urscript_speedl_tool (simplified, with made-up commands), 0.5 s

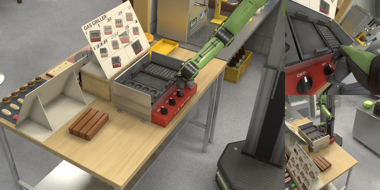R 201 1090 1499, -2 100 2, -4 -2 100, 49, tips 15 15 124, 24 79 126, 7 78 125, -10 40 66. Base. Camera 2008, 0 60 80, 100 0 0

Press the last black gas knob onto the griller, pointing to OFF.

speedl(in_tool([-0.043, -0.028, -0.099, 0.23, 0.32, -0.24]), a=5)
rq_move(126)
set_thumb([0.000, 0.000, 0.000])
set_index([0.000, 0.000, 0.000])
set_middle([0.000, 0.000, 0.000])
set_ring([0.000, 0.000, 0.000])
set_base([0.000, 0.000, 0.000])
